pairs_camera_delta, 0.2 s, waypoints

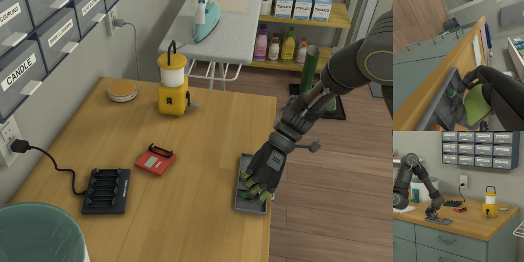R 131 148 884, -52 58 63, -23 61 -76, 2, tips 18 37 98, 23 60 94, 6 50 61, -12 48 55, -26 45 51. Camera 704, 1 -76 -65

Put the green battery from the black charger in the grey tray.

position x=-1 y=-19 z=-17 rotation rx=+0.0 ry=-0.1 rz=+0.1 grip=+8 thumb thumb_x=+0 thumb_y=-6 thumb_z=+0 index index_x=-1 index_y=+8 index_z=+2 middle middle_x=+0 middle_y=+0 middle_z=+3 ring ring_x=+0 ring_y=+0 ring_z=+1 little little_x=+0 little_y=-1 little_z=+2
